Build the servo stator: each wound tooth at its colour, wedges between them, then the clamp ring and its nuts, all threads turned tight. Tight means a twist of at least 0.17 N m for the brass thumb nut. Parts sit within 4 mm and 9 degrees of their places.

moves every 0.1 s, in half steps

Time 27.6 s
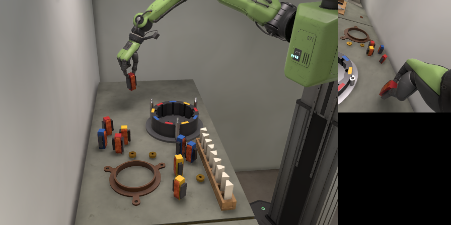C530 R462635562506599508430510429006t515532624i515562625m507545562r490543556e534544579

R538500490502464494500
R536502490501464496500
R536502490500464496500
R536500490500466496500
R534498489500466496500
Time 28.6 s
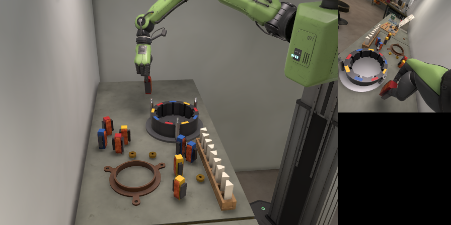C530 R480636556505599511490511401006t514532624i515562625m507545562r490543556e534544579

R529494485496464499500
R530494483496464499500
R528494483496464499500
R528496483496466499500
R527496480496466499500
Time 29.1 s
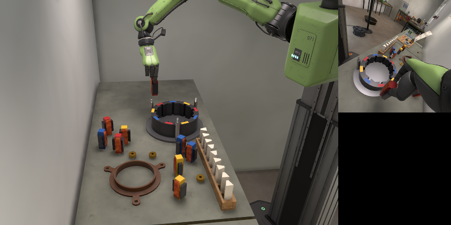C530 R487636552503600508523507403006t514532624i515562625m507545562r490543556e533543576

R525496477496464499500
R525498477496464500500
R526498476494464500500
R526498476494466500500
R526498476494466500500
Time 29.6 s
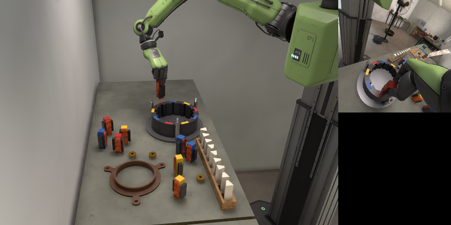C530 R493636546502600505551503414006t514532624i515562625m507545562r490543556e530541570

R524500475494466500500
R520500480496474500500
R514498486496482499500
R508498495
hold
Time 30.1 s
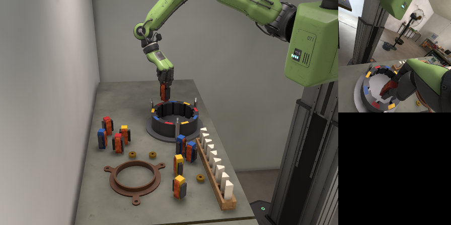C530 R498636541502600500570499429006t514532624i515562625m507545562r490543556e529541566

R501498498500500500500
R501496498
hold
hold
hold
hold
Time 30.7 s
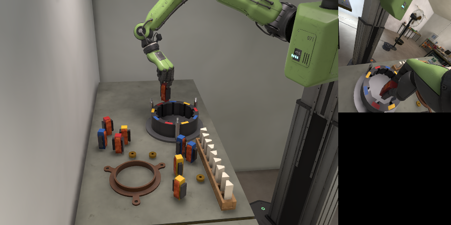C530 R498636541502600500570499429006t514532624i515562625m507545562r490543556e529540566

hold
Rt507539480
R501498498
hold
hold
R501498498
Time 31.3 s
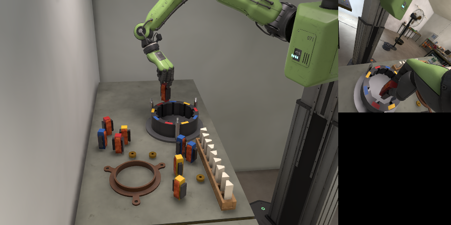C530 R498637541502600500570499429006t515532624i515562625m507545562r490543556e529540566

R501506498e501508498
R501522498e500524500
R500532500e500534500
R498528499e500528500
hold
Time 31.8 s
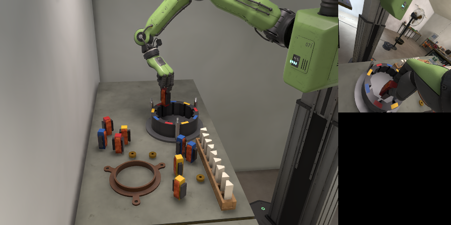C530 R498643541502600500570499429006t515532624i515562625m507545562r490543556e529547566

R501500498
hold
hold
hold
R500500500500502500500
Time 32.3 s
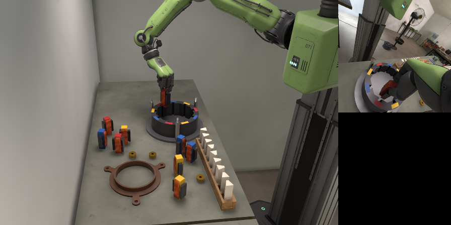C530 R498643541501600500570499429006t515532624i515562625m507545562r490543556e529547566

R500500500502504501500
hold
hold
hold
R500498500
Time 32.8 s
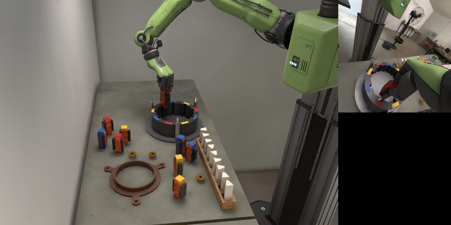C530 R498643541501600501569500427006t515532624i515562625m507545562r490543556e529547566

R500500500
hold
R501502498e501506503
R501504498e503510503
R501506498e501510503
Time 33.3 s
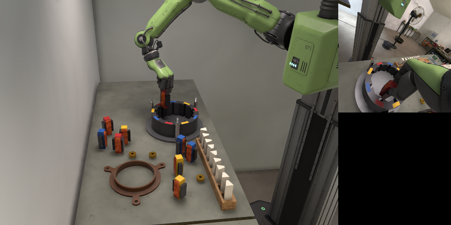C530 R498644541501600501569500427006t515532624i515562625m507545562r490543556e529548566

R500506500e502508501
R500506500t505539479e501508503
R501506498e501508503
R501506498e502510501
R501506498e502510501
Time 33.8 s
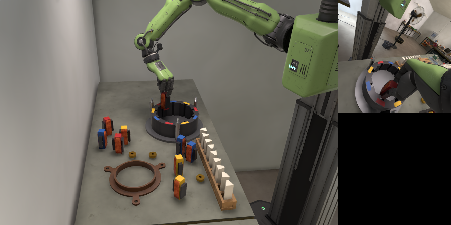C530 R498647541501600501569500427006t515532624i515562625m507545562r490543556e529551566

R500506500e504510501
R500504500e501508503
R501504498e501506503
R501502498
R501500498
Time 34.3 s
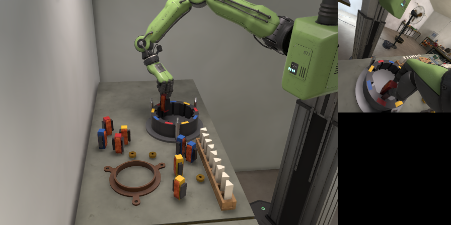C530 R498649541501600501569500427006t515532624i515562625m507545562r490543556e529553566

hold
hold
hold
R500502500e501506503
R500516500e501518503
R501532498e501532503
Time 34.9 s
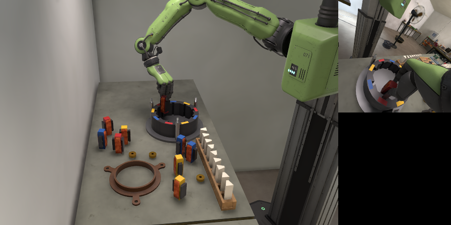C530 R498652541501600501569500427006t515532624i515562625m507545562r490543556e529554566

R501540498e501542503
R501538498e501542503
R500528500e501532503
R501512498e501516503
hold
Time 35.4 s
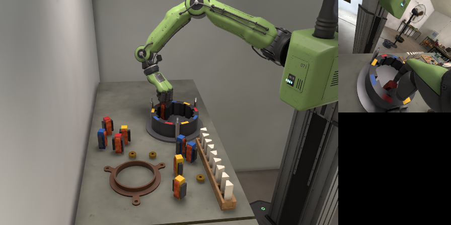C530 R497659541501600501569500427006t515532624i515562625m507545562r490543556e529563566

hold
hold
R500502500t502521492i503480492
Rt501500500i500499500
Rt500499500i500502500
Rt500498500i500503500
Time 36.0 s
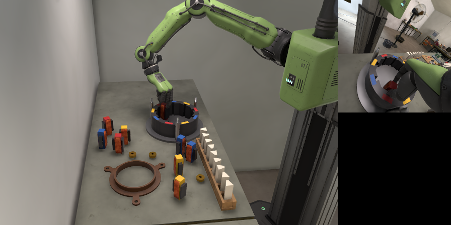C530 R497659541501600501569500427010t514529624i515564625m507545562r490543556e529563566

Rt500498500i500504500
Rt501494500i500505500m500500502r500499502
R502500501i500503500m500499506r500499505
Rt501494500r500499505
R500500500t500496500m500500506r500499506
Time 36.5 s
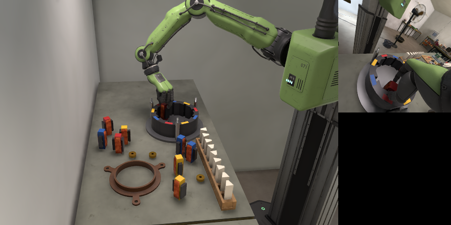C530 R498660541501600501569500427017t515524624i515568625m507544568r490542560e529563566

Rm500501504r500499505
Rm500501504r500499504
Rt500500501r500499503
hold
R500496500t500501501m500500501r500500501
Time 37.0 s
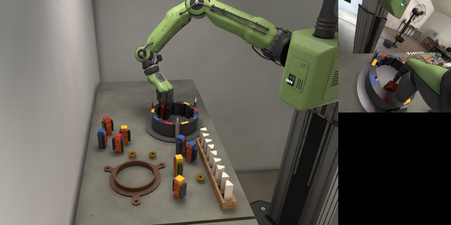C530 R498659541501600501569500427019t515523624i515569625m507545572r490540566e529563566

R500484500m500499501e501482503
R500466500t500501500e501466503
R502450501m500499501e503454503
R502446501m499500501e502452505
R502448501e503452503
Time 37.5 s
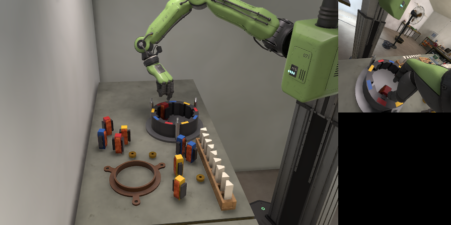C530 R498648541501600501569500427017t515524625i515569625m506544573r490540566e529554566

R502456501m500500501e501456503
R502468501e497462501
hold
hold
hold
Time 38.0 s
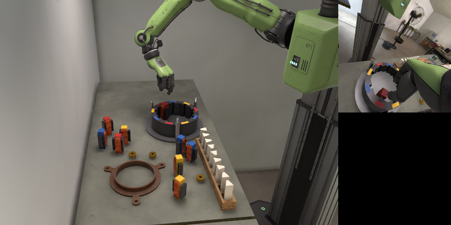C530 R498643541501600501569500427017t515524625i515569625m507544574r490540566e529547566

hold
hold
hold
B501500507
B502500519
R499498497 B503500534
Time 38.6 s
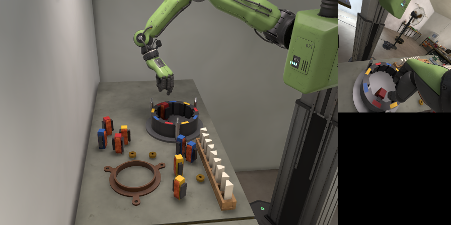C530 R497643538501600501570500429017t515524625i515569625m507544574r490540566e527547563

B504500548
B506500559
R501500496 B507500567
B507500572
B507501574
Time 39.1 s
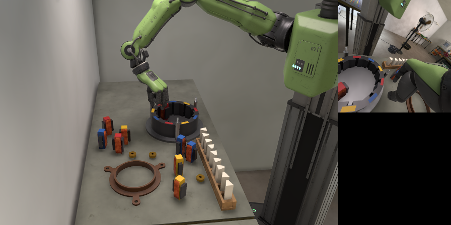C530 R491643509501600501583500444017t515524625i515569625m507544574r490540566e515547536

R501498498 B508500573
B507500568
B506500562
B505500553
R501500503 B504500540
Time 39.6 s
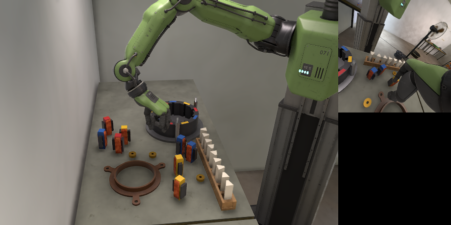C530 R492643467500600502595500468017t515524625i515569625m507544574r490540566e508546503

B503500526
R499500504 B502500511
hold
hold
hold
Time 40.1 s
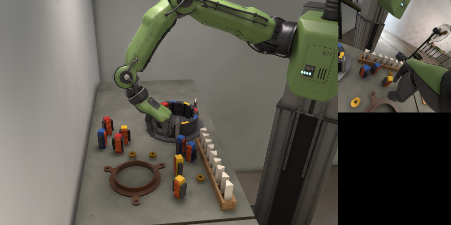C530 R493643460500600502596500473017t515524625i515569625m507544574r490540566e508547497

hold
hold
R500498500
R500490500e500492500
R500484500e500484500
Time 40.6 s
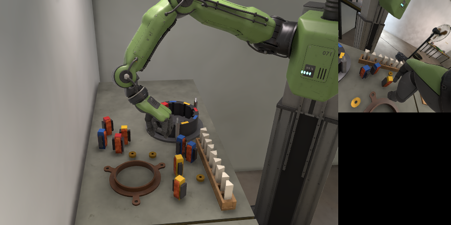C530 R493642460501600502596500472017t515524625i515569625m507544574r490540566e508546497

R502488501
hold
hold
hold
hold
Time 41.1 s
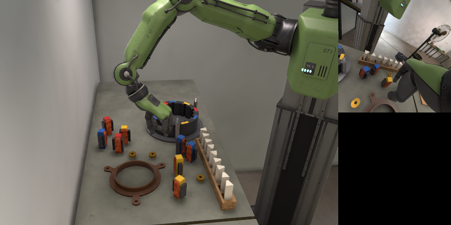C530 R493641460501600502596500472017t515524625i515569625m507544574r490540566e508545497

Ri500501500
R507502498499508502500t500496499i500505500
R513508499499518502500
R520512499499526502500t500497500
R522514498499530502500
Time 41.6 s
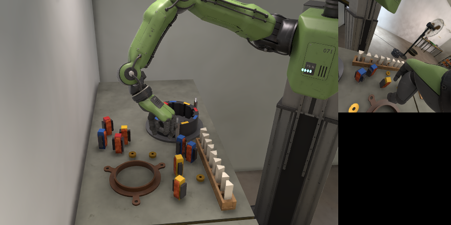C530 R496643460500600501591501459023t515521624i515573625m507544574r490540566e507544501

R524516494499532504500
R522516491499534504500
R522516493499534502500
R520516492497534501500
R520516492497534501500
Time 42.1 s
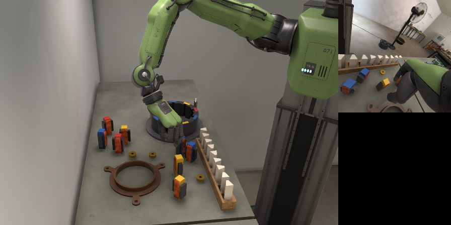C530 R502647458498600501574502433023t515521625i515573625m507544574r490540566e507544510

R519512490497534501500
R519510490500534500500
R519510490500534500500
R518512492498532499500
R517514495498532499500
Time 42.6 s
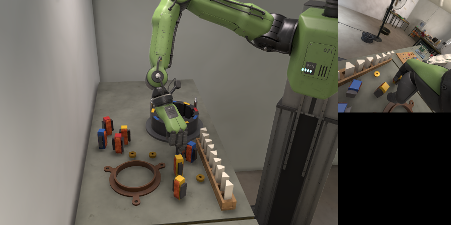C530 R507651455499600500550501413023t515521625i515573625m507544574r490540566e506545517

R514516497499534497500
R511514498499532497500
R508512501498524499500
R504508501500516500500
R502504501500508500500
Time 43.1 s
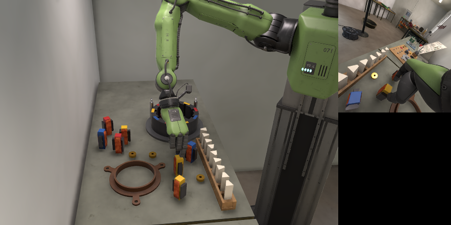C530 R509654455500600500529500404023t515521625i515573625m507544574r490540566e506548522

hold
R501500498
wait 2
R500504500
R500518500e500518500
R500532500e501532498
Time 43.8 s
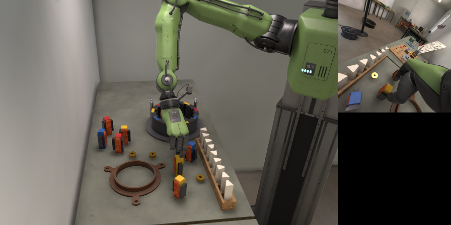C530 R509655455500600500529500404023t515521625i515573625m507544574r490540566e506550522

R501538498e501538498
R501532498e501532498
R501516498e501518498
hold
hold
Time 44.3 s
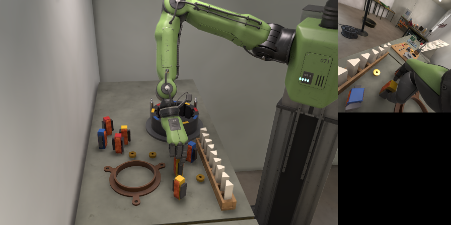C530 R509662455500600500529500404023t515521625i515573625m507544574r490540566e506556522

hold
hold
Rt500506500i500496500
hold
Rt500506500
Rt500505500i500496500
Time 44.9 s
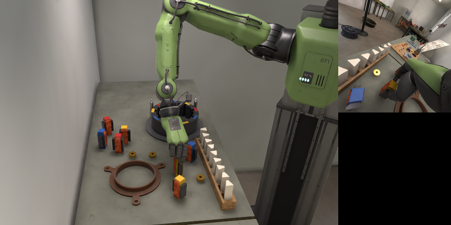C530 R509662455500600500529500404016t515525625i515570625m507544574r490540566e506556522

Rt500505500
Rt500505500i500496500
R500500500t500504500i500496500
Rt500505500i500496500
Rt500500499i500496500
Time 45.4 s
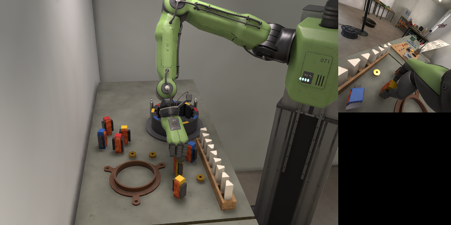C530 R509662455500600500529500404008t516531625i515566625m507544574r490540566e506556522

Rt501514495i502488496m500500499r500500499
Rt502529488i504474489m500500497r500500497
Rt505541479i507463480
Rm500500497r500500497
Rm500500497r500500497
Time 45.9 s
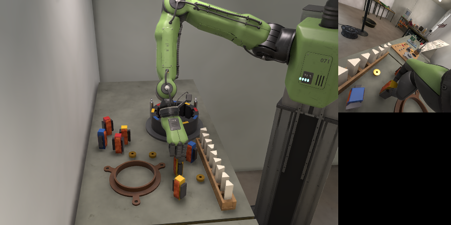C530 R509662455500600500529500404005t515533624i515563625m507544571r490540563e506557522

Rm500500497
Rm500500497r500500497
hold
R500496500m500500497r500501497
R500488500e500488500
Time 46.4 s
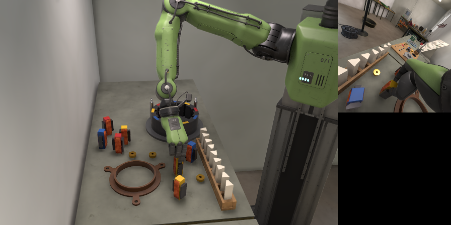C530 R509661455500600500529500404005t515534624i515564625m507544567r490541559e506556522

R500472500e500474500
R503458499m500500497r500501498e501460498
R503444499e500452500
R502440501e502450501
R501442503e500452500
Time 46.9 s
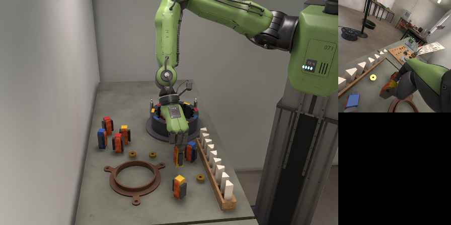C530 R509649454501600499529499404005t515534624i515564625m507544563r490542556e506546522

R500448504502502501500e500454500
R500448504e500454500
R502450505e500454500
R502450505e500456500
R502450505e500454500
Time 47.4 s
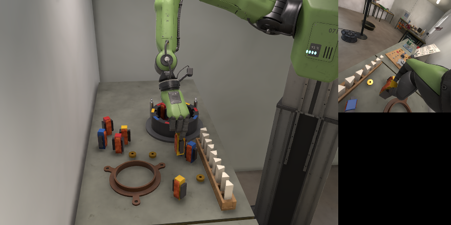C530 R509637455501600500528499404005t515534624i515564625m507544563r490542556e506533522

R500454504e500456500
R500462504e498460499
R501478503
R502492501
hold
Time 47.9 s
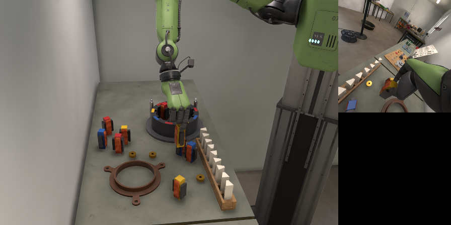C530 R509631455500600500528500404005t515534624i515564625m507544563r490542556e506525522

hold
hold
hold
B496500499
B486500495
B471500490
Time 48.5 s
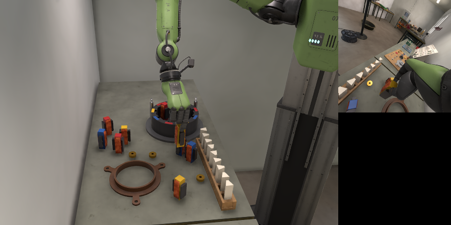C530 R509631456500600500528500404005t515534624i515564625m507544563r490542556e507525524

B458501484
B447501480
B442501480
B442501481
B446501481
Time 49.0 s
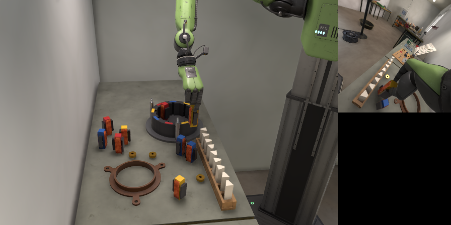C530 R524631488500600500521500402005t515534624i515564625m507544563r490542556e525525554

B455501484
B467501489
B482500494
hold
hold
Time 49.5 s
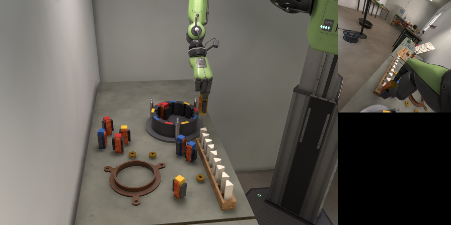C530 R533630505500600500517500402005t515534624i515564625m507544563r490542556e536525571

hold
hold
hold
R482500515500492500500
R454506526498484499500
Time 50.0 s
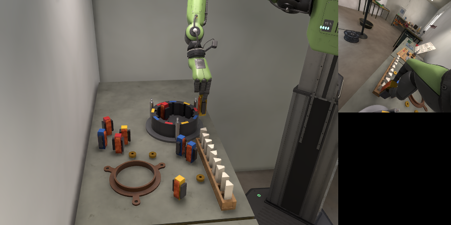C530 R531631505500600500520500402005t515534624i515564625m507544563r490542556e536526570

R432508541498478499500
R424506555498476499500
R438500552500480500500
R463496536500486500500
R484496513
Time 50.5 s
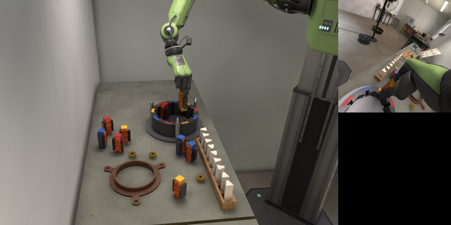C530 R515632516501600498536498407005t515534624i515564625m507544563r490542556e535531573

R497498503502498501500
hold
hold
hold
hold
